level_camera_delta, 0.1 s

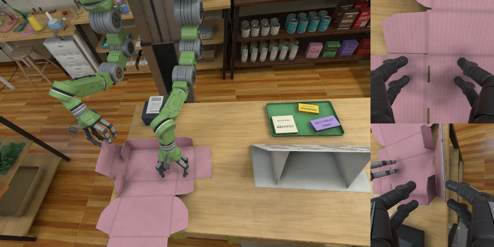R -445 686 401, 37 83 -41, -90 43 4, 47, tips 18 -33 146, 18 29 147, -18 34 147, -18 -33 147. L -164 805 287, -1 94 -35, -100 0 2, 79, tips 18 48 147, 18 -48 147, -18 -48 147, -18 48 147. Base. Camera 829, -12 83 55, 99 14 0

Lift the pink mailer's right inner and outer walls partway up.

R495479474509494509521t500490500i500512500m500510499r500490500 L501525503502501499501t500500500i500499499m500503502r500503501 B500500500
